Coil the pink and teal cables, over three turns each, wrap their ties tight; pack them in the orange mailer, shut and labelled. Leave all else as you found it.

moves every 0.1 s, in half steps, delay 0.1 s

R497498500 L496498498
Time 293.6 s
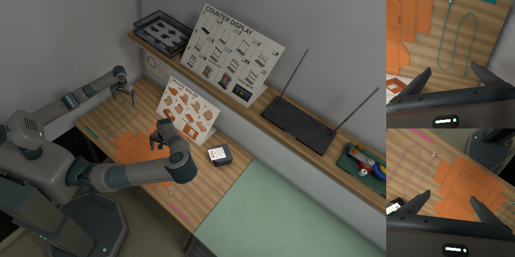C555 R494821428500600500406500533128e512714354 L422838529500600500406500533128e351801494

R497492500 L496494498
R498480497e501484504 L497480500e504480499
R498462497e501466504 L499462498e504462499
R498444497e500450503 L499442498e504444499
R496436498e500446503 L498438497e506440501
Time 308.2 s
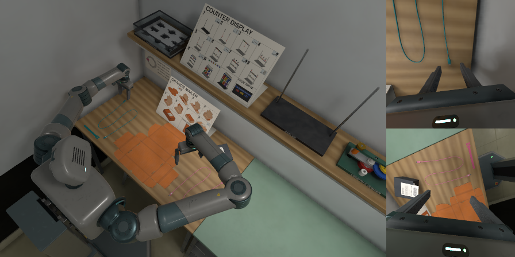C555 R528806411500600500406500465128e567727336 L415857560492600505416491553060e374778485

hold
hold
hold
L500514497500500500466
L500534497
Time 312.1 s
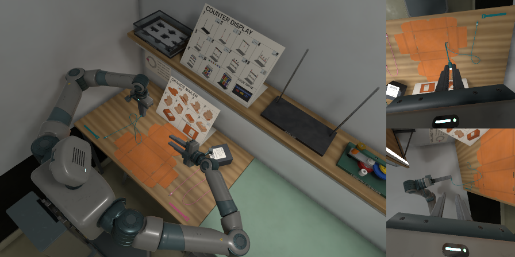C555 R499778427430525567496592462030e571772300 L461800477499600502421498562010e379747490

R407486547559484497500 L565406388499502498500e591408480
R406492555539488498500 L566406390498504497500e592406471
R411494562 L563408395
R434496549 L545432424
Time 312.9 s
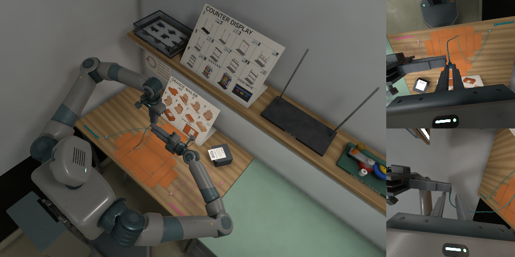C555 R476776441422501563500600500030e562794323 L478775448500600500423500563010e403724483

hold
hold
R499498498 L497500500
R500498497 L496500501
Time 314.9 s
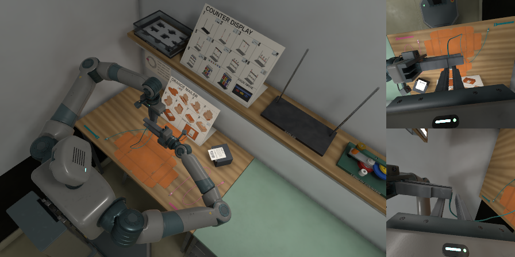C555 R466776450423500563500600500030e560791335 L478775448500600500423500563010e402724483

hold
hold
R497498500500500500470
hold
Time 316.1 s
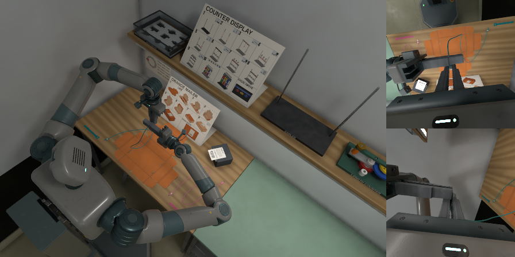C555 R466776450423501564501600499006e560790335 L478776448500600500423500563010e402724482

B458475499
B450471498
B448469498
B450470498
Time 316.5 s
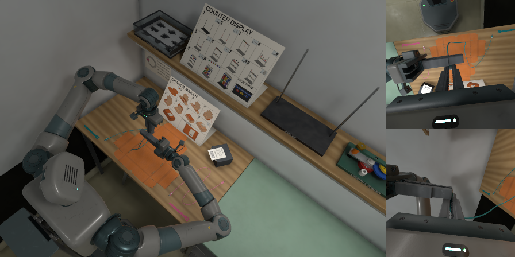C555 R463775430423501564501600500005e558790315 L475775428500600501423500564010e400724464

B456474498
B465479498
B476486499
B489493500
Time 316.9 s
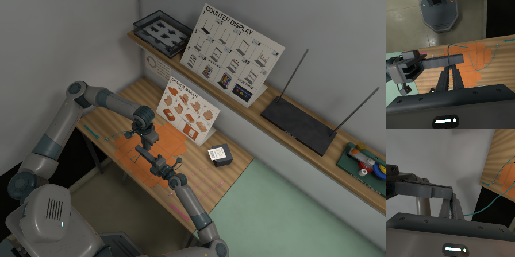C555 R461775407423500564501600500005e554791293 L473775406500600501423499564010e398725442

hold
hold
hold
hold
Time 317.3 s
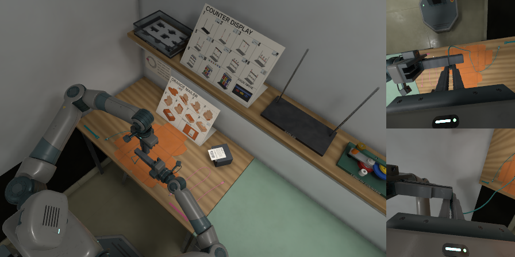C555 R460776406423501564501600499005e553791290 L472776404500600500423500564010e397725439

hold
R497496492
hold
hold
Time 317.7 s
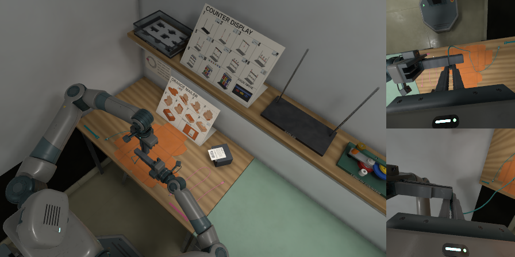C555 R460775405423501564501600500005e554790289 L472775403500600501423500564010e397724439

hold
hold
hold
L498498497500500500515
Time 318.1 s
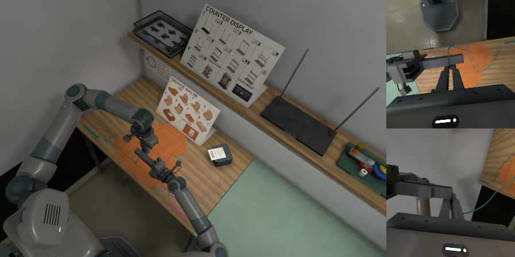C555 R460776405423501564501600500005e553791289 L472776403500600500423500564010e397724439

R498498497500500500500
hold
hold
L499498498
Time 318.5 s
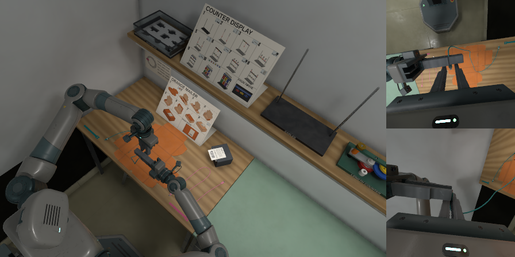C555 R460776405423501564500600500005e553791289 L472776403500600500423500564025e397724439

L498488497
L494474502500500500534
L470452523e463456498
L441438551500502500500e427450504
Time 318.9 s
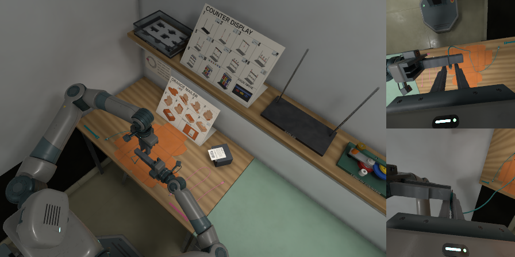C555 R460776405423501564501600500005e553791289 L472774403500600500423500564034e397724438

L410448580500506500500e391470514
L390476596500510500500e376504520
R496498501 L382506605500512500500e364512517
L381526608500512500500e362520511
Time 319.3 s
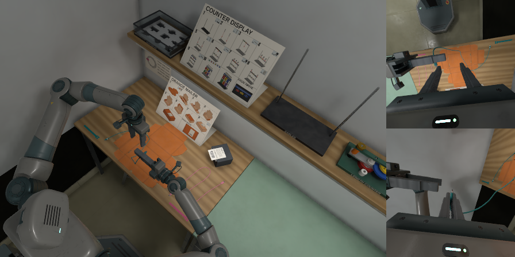C555 R460776405423501564501600500005e554791289 L460766415500600500425500566059e381718440

L386544604500512500500e371534507
L391558598500512500500
L398576590501510502500
L404588585501510502500
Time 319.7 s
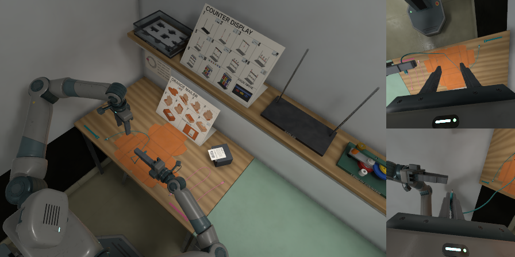C555 R460776405423501564501600500005e553791289 L440773434501600500430501572059e357723442

L410602580501508502500
L417610575501508502500
L422620569503508500500e429558487
L428624564503508500500e442560487
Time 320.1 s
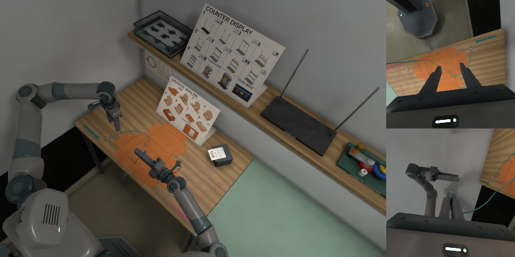C555 R460776405423501564501600500005e553791289 L425790449500600499434501576059e341735441

L434630559
L439632555500506500500
L441636551
L444638549502506499500
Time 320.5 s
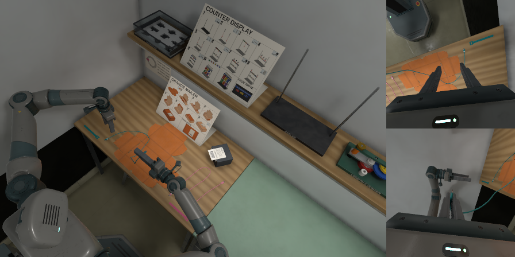C555 R460776405423501564501600500005e554791289 L413812460500600500438500578059e330745439

L447640546
L449642545503504500500e489546493
L452644542503504500500e500542497
L455640540503504500500
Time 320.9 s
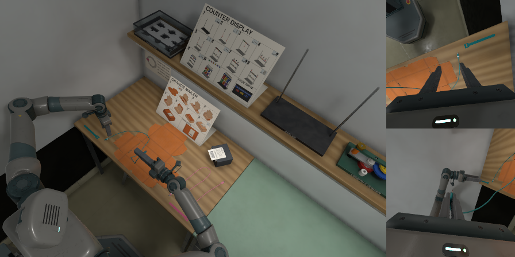C555 R460776405423501564501600500005e554791289 L403837469500600499440501580059e326754437

L468600527502504499500
hold
L497510502
L500498497
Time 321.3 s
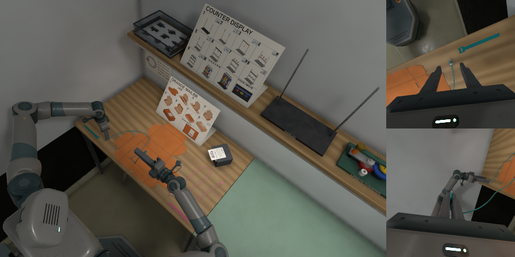C555 R460776405423501564501600500005e554791289 L397857474500600499442501581059e326760437

hold
hold
hold
hold
L505494496
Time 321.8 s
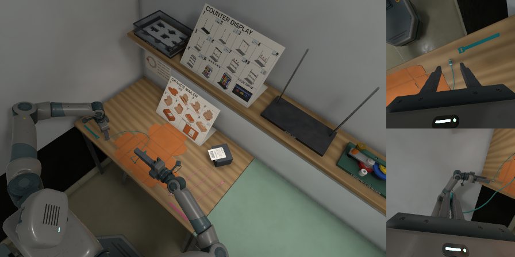C555 R460776405423501564501600500005e554791289 L397857474500600500442500581059e326760437

hold
hold
hold
hold
L499516496500494500466
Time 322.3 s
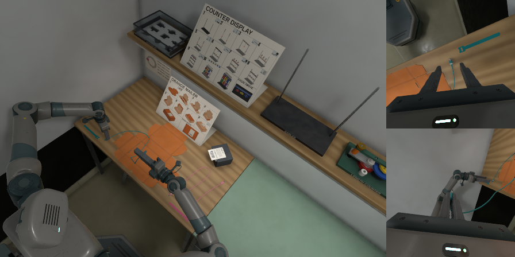C555 R460776405423501564501600500005e554791289 L398856474500600500442500581059e326760437

L499536496500490500500
L499550496500486500500
L500552497500486500500
L500542497
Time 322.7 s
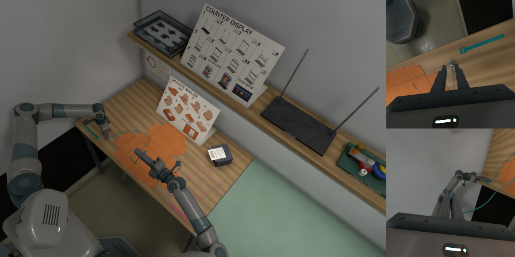C555 R460776405423501564501600500005e554791289 L398861474500600500438500578025e327762437

L502530499
L500516497
L500508497
L499502498
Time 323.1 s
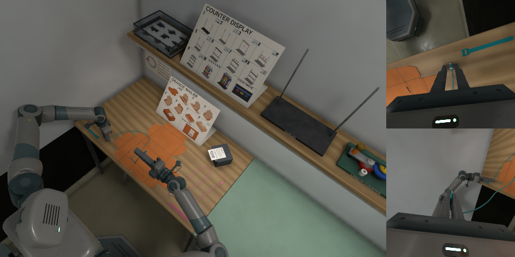C555 R460776405423501564501600500005e554791289 L398868474500600499435501576025e329765437

L499500498501500502474
hold
hold
hold
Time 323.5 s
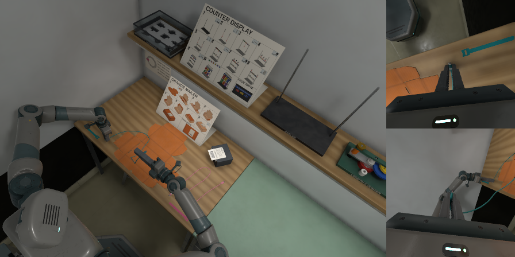C555 R460776405423501564501600500005e554791289 L398869474500600500435500576010e329765437

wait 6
R510454490 L499450496
R521410481498500501500e528434496 L499410496500504497500
R529376475e538406490 L508408491498522484500
R529368469498500501500e534400491 L519446482495542471500
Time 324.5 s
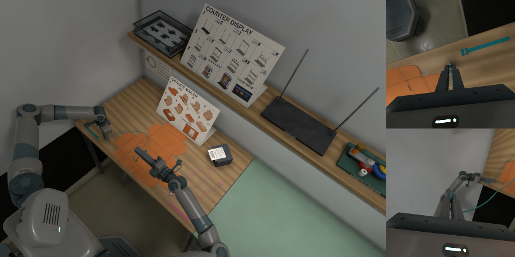C555 R461770405423501564500600499005e555786289 L398863474500600500435500576010e327763437

R528368471498500501500 L532480470495556461500
R529368475 L546494459496562455500
R532370475498500501500e519422488 L561496442496564452500
R530368474e516424488 L572496426496566452500
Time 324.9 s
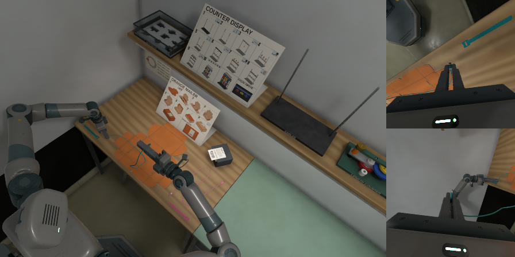C555 R466747400424501564500600498005e561769287 L402856470519598494461513591010e320761434

R531368471498500504500e513424487 L585496411494566454500
R531368471 L594496399496564455500e519526505
R532368473 L600498391494560457500e530532509
R530368474498500501500 L601498386495558458500e540538512
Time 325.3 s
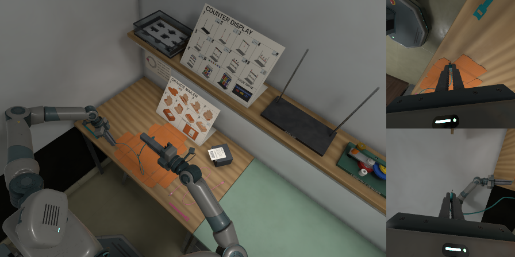C555 R472725396424501564499600497005e564755284 L416856456540589479503521598010e319765433

R530370474 L600502384496554462500e548546513
R529368472498500501500 L600500384496550465500e555552513
R529368472498500501500 L598502385497546467500e564552514
R531368471498500504500 L597502387497542470500
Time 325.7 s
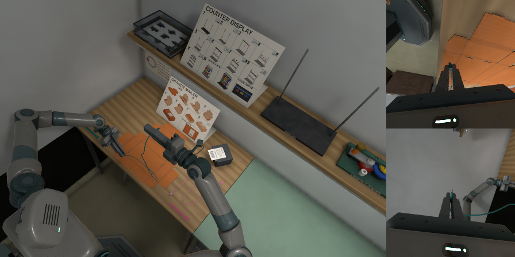C555 R477703392423502564498600495005e564742283 L433856437549578462539519590010e326771434

R529368472 L598504388497540470500
R529368472e487434510 L595504388496538472500
R529368472498500501500e485426507 L594506389496538472500
R529368472 L594506389498536474500
